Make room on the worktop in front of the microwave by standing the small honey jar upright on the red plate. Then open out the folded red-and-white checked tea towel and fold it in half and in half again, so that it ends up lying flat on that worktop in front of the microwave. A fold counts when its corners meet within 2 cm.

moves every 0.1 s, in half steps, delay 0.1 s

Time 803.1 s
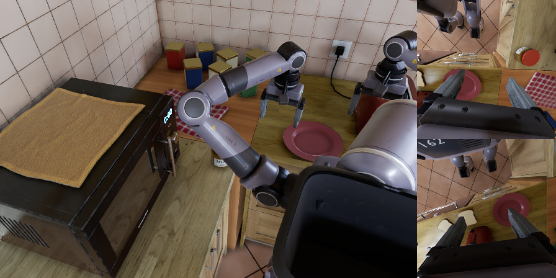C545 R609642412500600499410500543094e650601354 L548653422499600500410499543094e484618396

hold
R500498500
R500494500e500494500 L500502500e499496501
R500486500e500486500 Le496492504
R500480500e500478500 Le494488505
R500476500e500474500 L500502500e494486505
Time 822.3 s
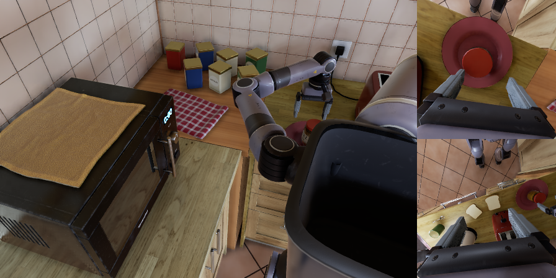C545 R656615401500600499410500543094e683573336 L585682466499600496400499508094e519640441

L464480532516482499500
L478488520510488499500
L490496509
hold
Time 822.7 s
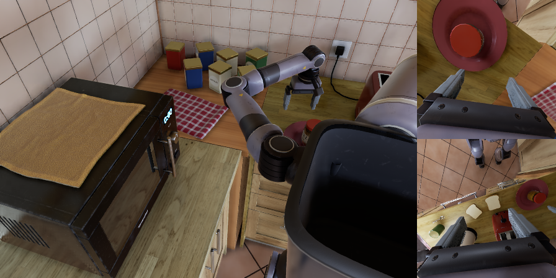C545 R656615401500600499410500543094e683573336 L578678472500600507400500496094e514638440

hold
hold
L503500500503498494486
L504500502509494489500
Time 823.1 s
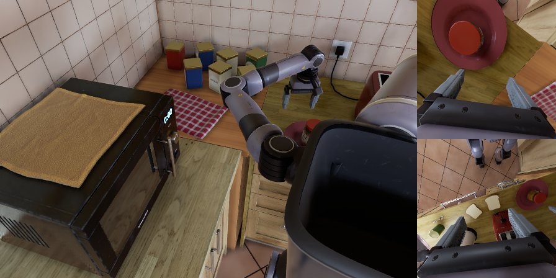C545 R656615401500600499410500543094e683573336 L578678473501600508400502496094e513638440

L503498506515490481500
L504496510518484473500
L505492517522480464500
L504488523525476459500
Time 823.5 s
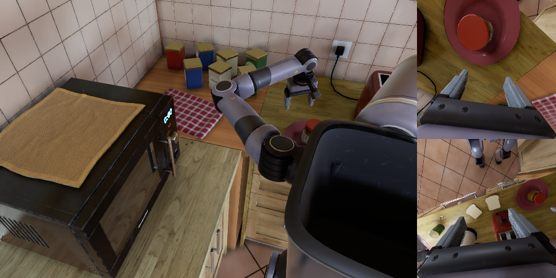C545 R656615401500600499410500543094e683573336 L579677475519596523404522486080e504640436

L503482530525474456500
L503478533524474455500
L501474537522474453500
L499468541521476454500
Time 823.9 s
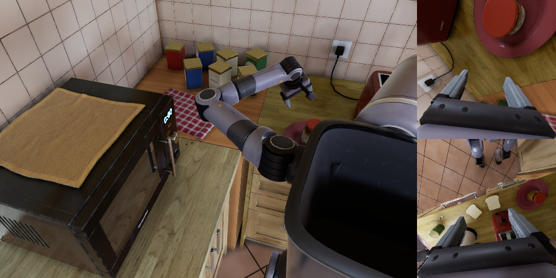C545 R656615401500600499410500543094e683573336 L580672482542578545421557475080e492643428

L500466545519478453500
L502464547520480450500
L499460550518484449500
L496456552517486447500
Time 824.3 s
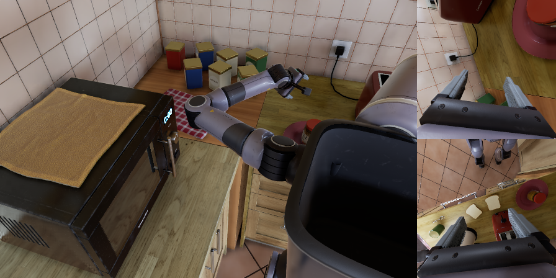C545 R656615401500600499410500543094e683573336 L579664492559552562452584475080e485645423

L493456555517490447500
L490454555518492446500
L484452554518494446500
L480452553518496446500
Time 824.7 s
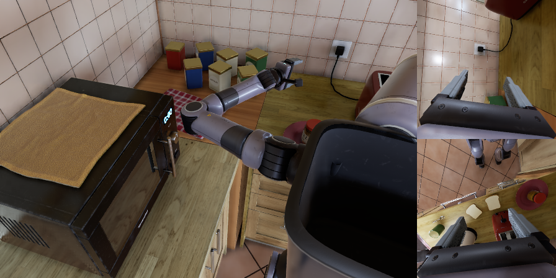C545 R656615401500600499410500543094e683573336 L577653504568516571492599485080e484649420

L475452550520498447500
L465456548521500449500
L455458546523500447500
L451460541524500449500e541566504
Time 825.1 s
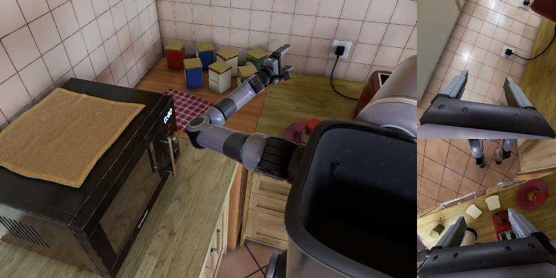C545 R655615401500600499410500543094e683573336 L569643515567477571531595501080e490666419

L449462536527500449500e536538510
L443460530528500448500
L444468521527500449500
L448474514528502450500
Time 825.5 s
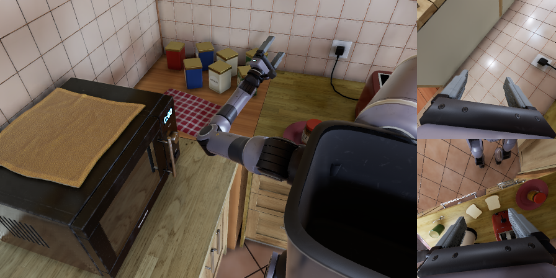C545 R655615401500600499410500543094e683574336 L557636522551441562565574518080e499673422

L453478507528502450500
L455482503527500449500
L458484498525500448500
L465488494523500447500
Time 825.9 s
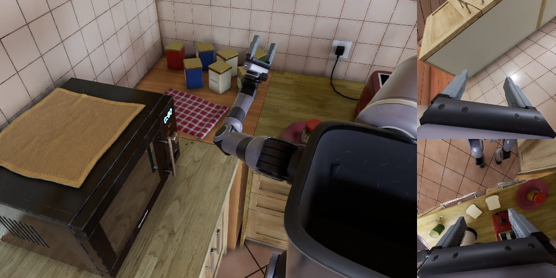C545 R655615401500600499410500543094e683574336 L546632523523415547587539529080e514677428

L469492493520500447500
L472496490518500446500
L474496489516500446500
L477498489516500446500
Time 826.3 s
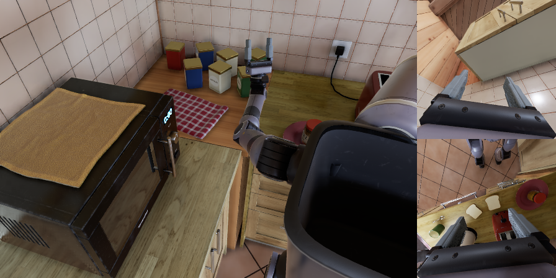C545 R656615401500600499410500543094e683574336 L539631521486407534595497531080e530676432

L474502489514500444500
L474506489511500444500
L471510489511500444500
L469512490511500444500
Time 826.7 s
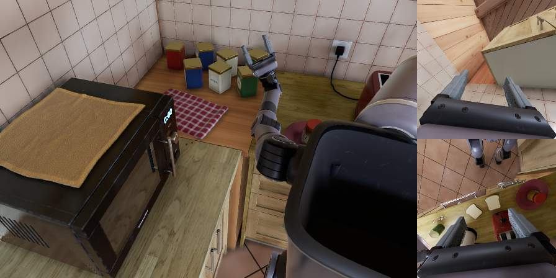C545 R655615401500600499410500543094e683574336 L533633518448418525584455529080e544671435

L468516488510498445500
L465522488510498445500
L462526488513496445500
L460532488513494445500
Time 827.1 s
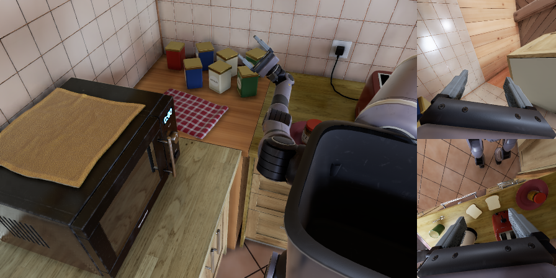C545 R655615401500600499410500543094e683574336 L525638516418445517558422524080e552664436

L458536486513494445500
L457542485513492445500
L458544484514490444500
L460548482516488446500e507480502
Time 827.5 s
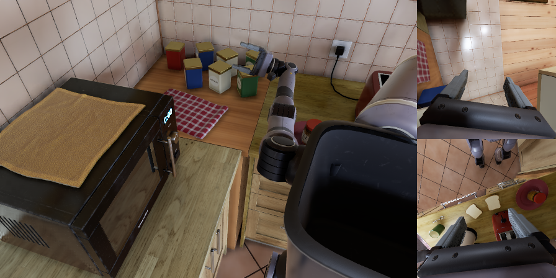C545 R655615401500600499410500543094e683574336 L516648512402482508519403517080e554660438

L460552482515488448500e507486505
L461556481515486448500
L464556481515482448500
L466556480517480450500
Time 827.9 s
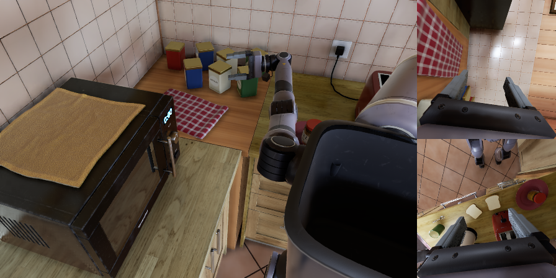C545 R656615401500600499410500543094e683574336 L508660508402522497478402505080e554656439

L467558478518480451500
L470556479519478453500
L473554479519476453500
L478554479521474454500
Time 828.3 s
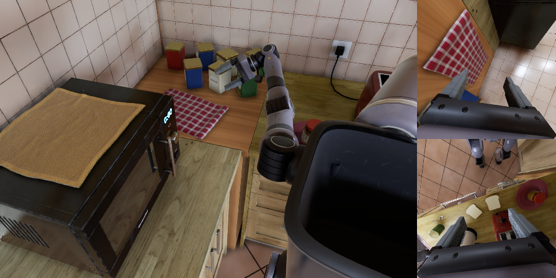C545 R656615401500600499410500543094e683574336 L502672503418556487446418484080e551655440

L480552481521472454500
L480550481521470454500
L481546482521470457500
L482542484520468460500
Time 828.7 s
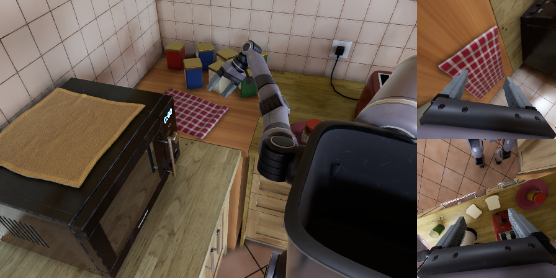C545 R655615401500600499410500543094e683574336 L497683499446582483428444458080e546655440

L484538485522466461500
L484536485522466461500
L482532486522464461500
L482528489522464464500
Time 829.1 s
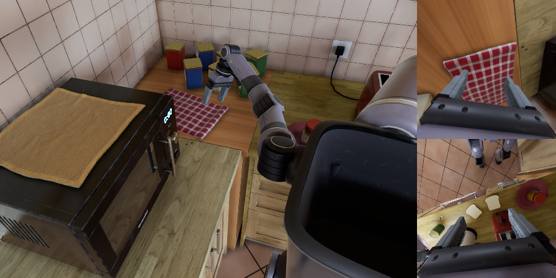C545 R656615401500600499410500543094e683574336 L494691496477597488431475432080e541655441

L483522491520468468500
L485518492517472474500
L488510495511478482500
L493506498508486490500
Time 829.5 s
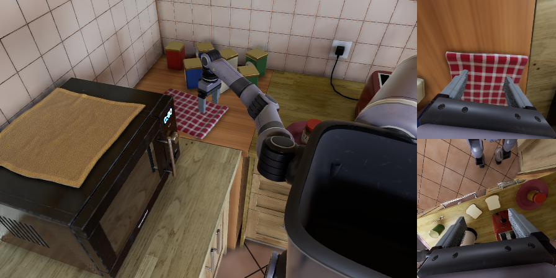C545 R655615401500600499410500543094e683574336 L490695494498600498445497417080e537655441

L497502500504494496500
L499502499
hold
hold
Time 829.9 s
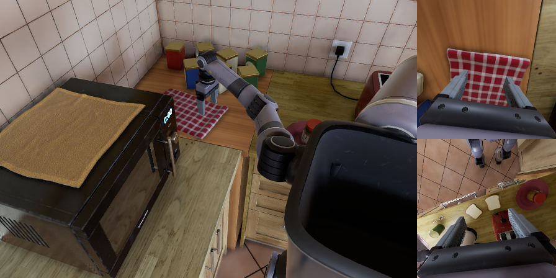C545 R655615401500600499410500543094e683574336 L490696494500600500447500415080e537656441

L500508500
L499520499
L497538500500498500500
L496550501500496500500e499516496
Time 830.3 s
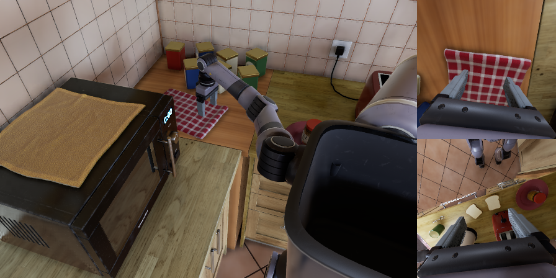C545 R656615401500600499410500543094e683574336 L490700494500600500448500415080e537658440

L496554498500496500500
L496550498
L497536500500498500500
L499524499
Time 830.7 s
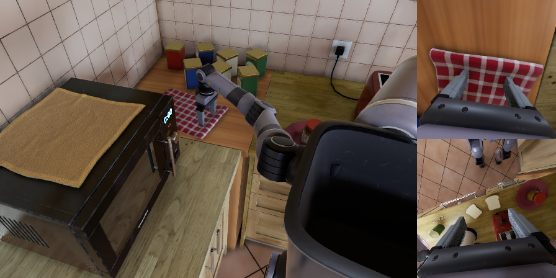C545 R655615401500600499410500543094e683574336 L489711494500600500450500413080e536662439

L500514500
L500512500
L500512500
hold
hold
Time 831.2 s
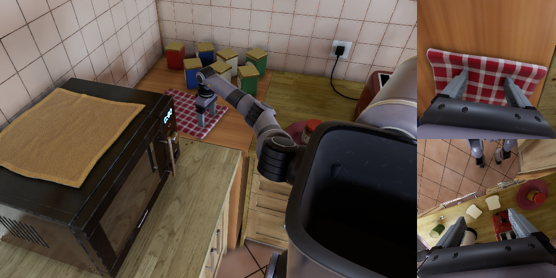C545 R656615401500600499410500543094e683574336 L489711494500600501450501413080e536662439

L500504500
L500498500
L503498497
L507498496
L513498494
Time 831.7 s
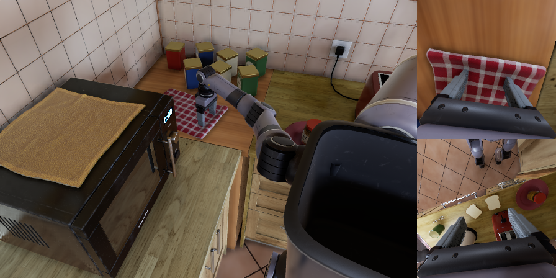C545 R656615401500600499410500543094e683574336 L489711493500600500450500413080e537662439

L516500491500500500500
L519500488
L523500487
L523500487
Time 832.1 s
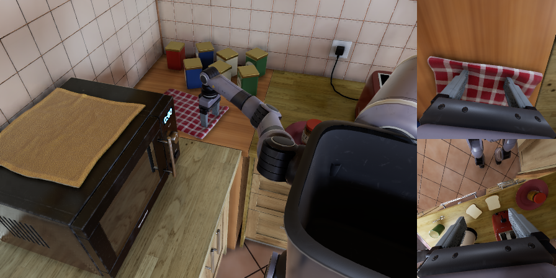C545 R655615401500600499410500543094e683574336 L494711491500600500450500413080e543664438

L519500488
L515500492
L509500495
hold
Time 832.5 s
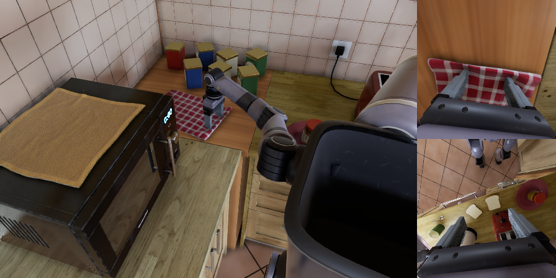C545 R655615401500600499410500543094e683574336 L497711489500600500450500413080e546666437

hold
hold
Le507484505
L499498501e515462511
Le518452514
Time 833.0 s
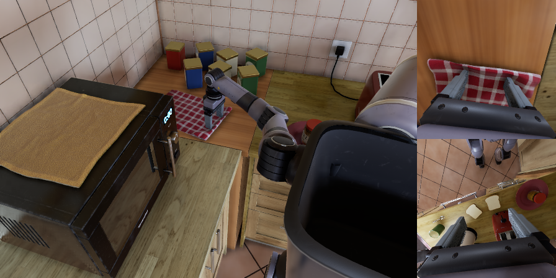C545 R655615401500600499410500543094e683574336 L497711489500600500450500413080e548662438

Le518446514
L499498501e515442511
L499496501501500501500e508442512
L499498501e501446510
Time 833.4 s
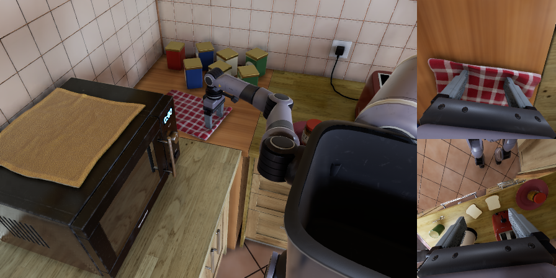C545 R656615401500600499410500543094e683574336 L497711489500600500450500413080e551650441

L499498501e498444507
L497498500e494444505
Le494458503
hold
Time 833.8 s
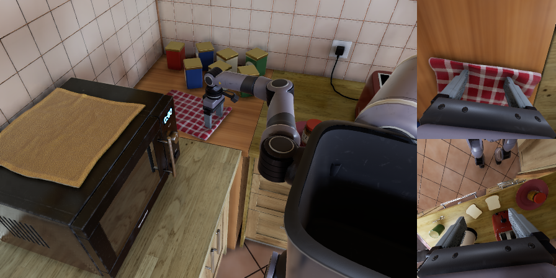C545 R656615401500600499410500543094e683574336 L497711489500600500450500413080e550639442

hold
hold
L504500499
L510500496
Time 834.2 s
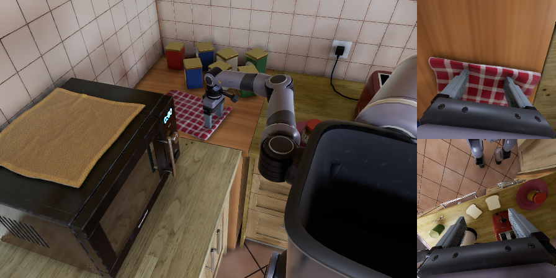C545 R655615401500600499410500543094e683574336 L497711489500600500450500413080e550638442

L516500491
L522500488
L529502485
L532504482
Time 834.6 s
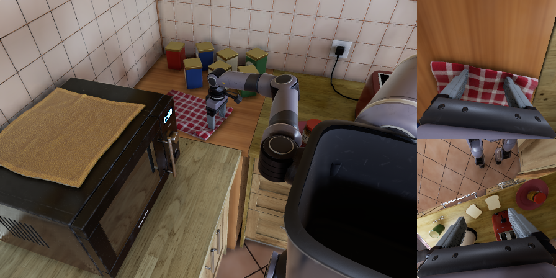C545 R655615401500600499410500543094e683574336 L502711486500600500450500413080e556638441

L531504483
L526502487
L518502490e517492495
L510502493
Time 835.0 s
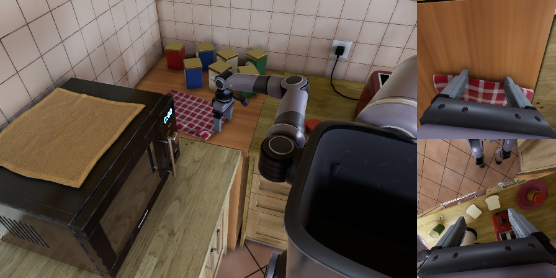C545 R656615401500600499410500543094e683573336 L507711483500600500450500413080e562637439

L506500497
hold
hold
hold
L500494500
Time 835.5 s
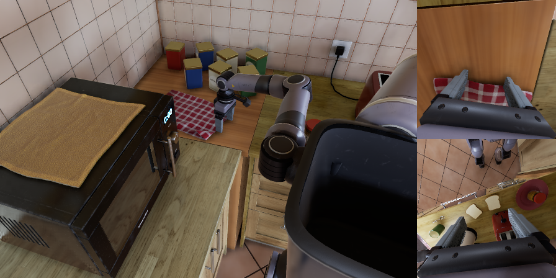C545 R656615401500600499410500543094e683573336 L508711483500600500450499413080e562636439

L499486501
L488480505
L477478513
L462482521
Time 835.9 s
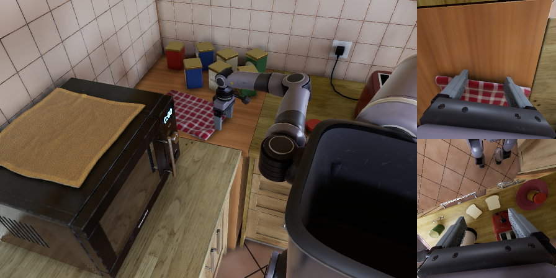C545 R656615401500600499410500543094e683573336 L506708484500600500450500413080e560635439

L451492526
L451506526
L459518523
L472522517
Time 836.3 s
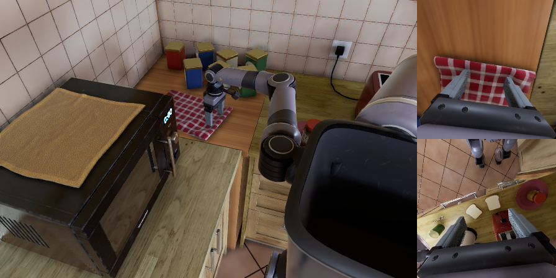C545 R655615401500600499410500543094e683573336 L496708490500600499450499413080e548638442

L485522508
L496516504
L499510501
L500504500
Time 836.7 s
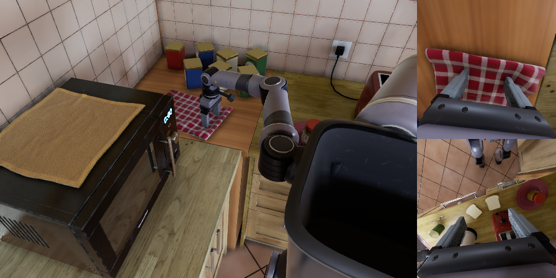C545 R656615401500600499410500543094e683573336 L494712491500600500450500413080e545640443

hold
hold
L506502497
L510502493
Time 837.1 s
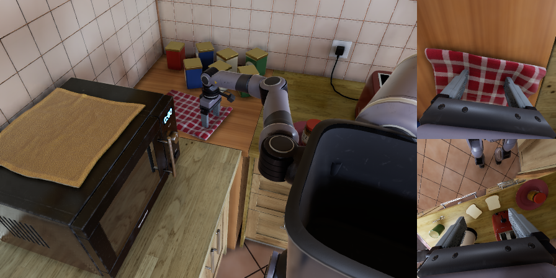C545 R655615401500600499410500543094e683573336 L494712491500600500450500413080e546640443

L520504490e526492496
L529504485e533486495
L537504478e541488492
L541506474e549494488
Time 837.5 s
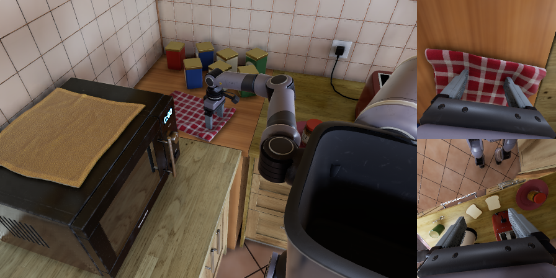C545 R655615401500600499410500543094e683574336 L500712487500600500450500413080e553638441

L541504471500502500500
L541504468500504500500
L537504467499506499500
L532504463499508499500
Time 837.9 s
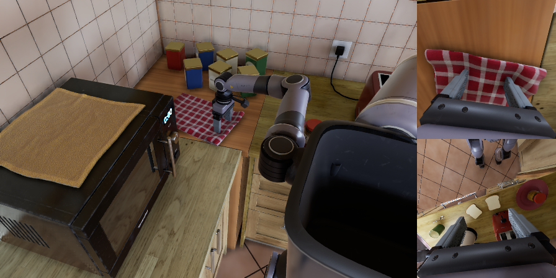C545 R656615401500600499410500543094e683574336 L508712481500600501448501415080e564636438

L522504459499512499500
L515504457497514500500
L505504458497516500500
L501504462500516500500
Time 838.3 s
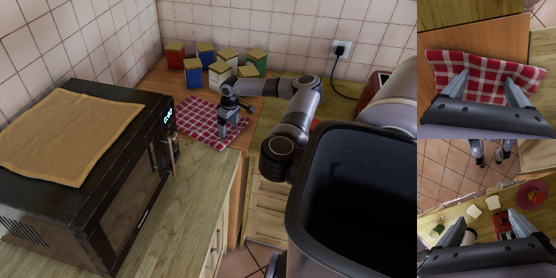C545 R656615401500600499410500543094e683574336 L512712472500600500439500420080e570634435

L497504470500512500500e509490495
L498504480497508500500
hold
hold
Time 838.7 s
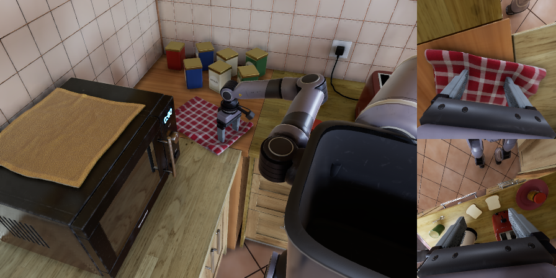C545 R656615401500600499410500543094e683574336 L512712468500600500434500424080e572633434

hold
L499504499500500500500
L497504497
L495504491500504500500
L488504484499510501500
L479506473497516500500
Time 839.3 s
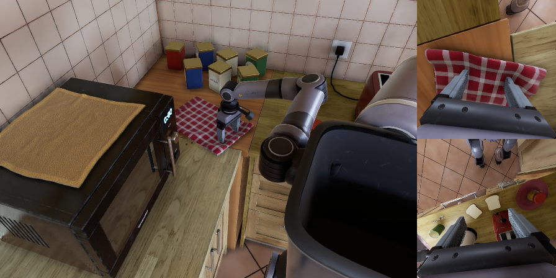C545 R656615401500600499410500543094e683574336 L511712466500600501433500426080e572633434

L471506464499522499500
L464506457500526500500
L460506453499530501500
L456506451499530501500
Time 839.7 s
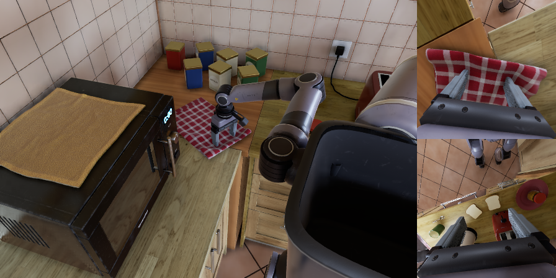C545 R656615401500600499410500543094e683574336 L505712459500600501421501439080e569633436

L454506452499530501500
L453506454499530501500
L453506456499530501500e462502515
L455506459497526500500
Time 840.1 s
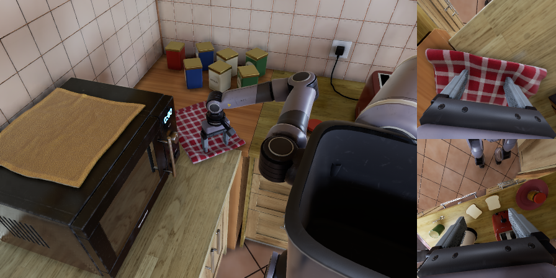C545 R656615401500600499410500543094e683574336 L496712449500600501409501458080e563633438

L462506467499522501500
L473506476499516501500
L482506486499508501500
L490506492499504501500
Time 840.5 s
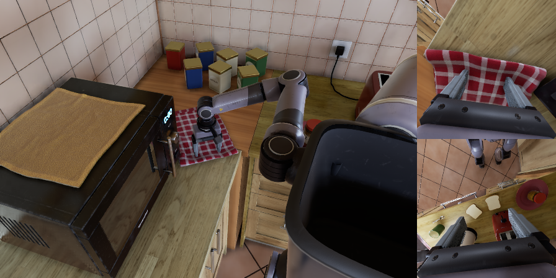C545 R656615401500600499410500543094e683573336 L490712443501600501404501472080e558633440

hold
hold
L496506498
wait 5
L496500501499500501460
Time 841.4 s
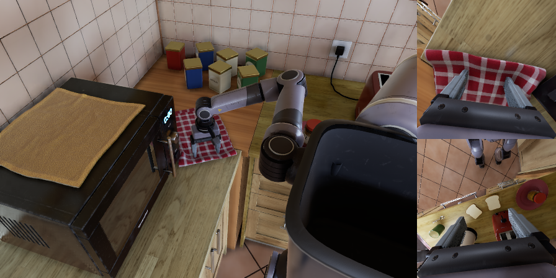C545 R656615401500600499410500543094e683573336 L490712443500600501404501473080e558633440

L497492506499498501490
L498480515501498501490
L501466526501498501460
L502462541501494501475
